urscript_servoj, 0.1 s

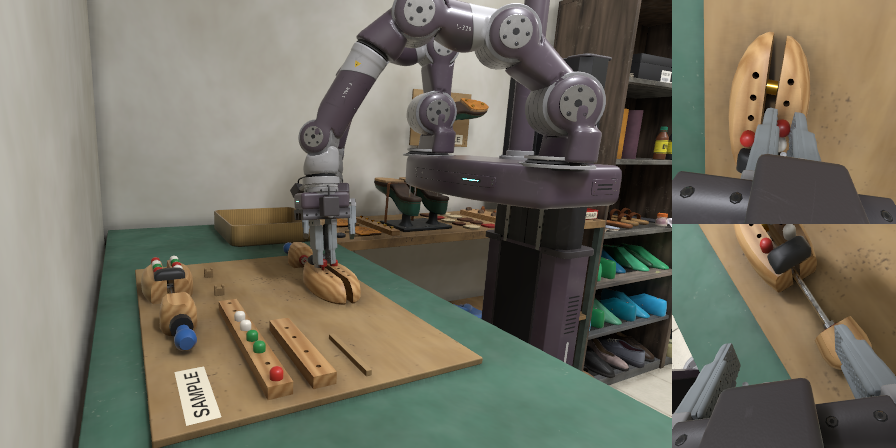R joints 19 -1 85 82 77 41 -157, 364 -141 87, 25 59 -77, 92 -39 -1, 94. L joints -29 45 21 83 -15 36 130, 446 15 76, 0 18 -98, 100 -3 0, 14. Torso joints 787. Base. Camera 778 733 298, -43 -88 -19, -90 44 3
servoj([0.3232, -0.0234, 1.4765, 1.4303, 1.3377, 0.7157, -2.7322]) # right
rq_move(0) # right
servoj([-0.5046, 0.7894, 0.3709, 1.4542, -0.2703, 0.6249, 2.2695]) # left
rq_move(216) # left
set_torso([0.787])
set_base([0.000, 0.000, 0.0000])

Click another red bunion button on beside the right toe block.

servoj([-0.5047, 0.8094, 0.3777, 1.4428, -0.2763, 0.6089, 2.2762]) # left
rq_move(255) # left
set_base([0.000, 0.000, 0.0001])
